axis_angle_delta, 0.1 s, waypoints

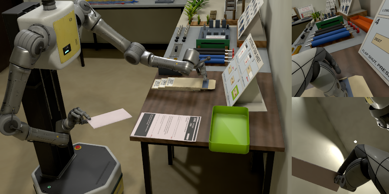R 276 -206 46, 93 -36 2, -1 3 100, 0, tips 17 42 134, 18 54 135, 7 49 68, -11 47 60. L 770 366 25, 34 6 -94, 18 -98 0, 12, tips 16 -31 122, 18 -71 123, 7 -47 80, -11 -44 71. Base. Camera 1047 -1528 1000, -29 82 -49, 95 29 -7

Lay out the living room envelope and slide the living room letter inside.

right position: 0.0 0.0 0.1; thumb: 0.1 3.1 -1.5; index: 0.7 -3.0 -1.8; middle: 0.0 -0.1 0.0; ring: 0.0 -0.1 0.0
left position: 0.0 0.0 -0.3; rotation: -0.06 -0.14 -0.99 0.6; gripper: 1.2; thumb: 0.0 -0.1 0.0; middle: -0.1 -0.1 0.0; ring: 0.0 0.0 0.0
base: -0.1 0.0 0.0
